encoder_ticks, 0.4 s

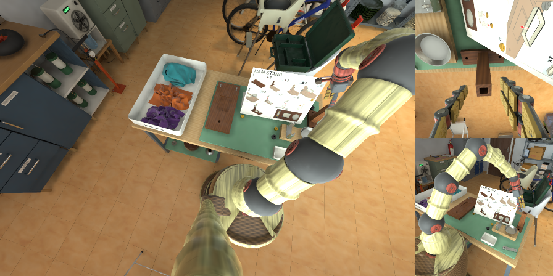R joints 31 30 10 86 -33 49 90, 569 -450 1022, -8 -43 -90, 99 -17 0, 62. Torso joints 213. Base. Camera 33 194 1679, 36 4 -93, 9 -100 0
2398,2385,2166,3025,1677,2606,3069,62,213,0,0,2048

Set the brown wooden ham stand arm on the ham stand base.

2422,2422,2189,3012,1651,2553,3079,46,213,0,0,2048
